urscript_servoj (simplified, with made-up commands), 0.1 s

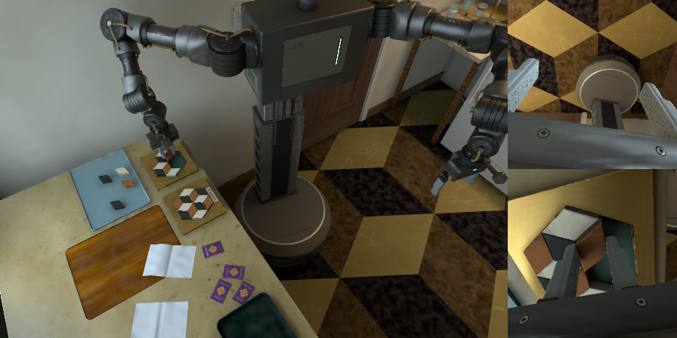R joints 85 137 -137 130 -46 -26 58, -12 -513 39, 0 0 -100, -20 98 0, 29. L joints 105 31 -115 90 -73 13 148, 571 272 205, 0 0 -100, 0 -100 0, 110. Torso joints 891. Base. Camera 947 -482 1108, -57 19 -80, 34 94 -2
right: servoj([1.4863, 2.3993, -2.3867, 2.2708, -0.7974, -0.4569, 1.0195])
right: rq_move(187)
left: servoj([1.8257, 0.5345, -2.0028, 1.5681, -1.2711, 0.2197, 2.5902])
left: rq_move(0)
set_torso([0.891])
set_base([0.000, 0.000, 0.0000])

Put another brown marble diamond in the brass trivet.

right: servoj([1.5005, 2.3997, -2.4033, 2.2551, -0.7907, -0.4588, 1.0049])
right: rq_move(212)
set_base([0.000, 0.000, 0.0004])
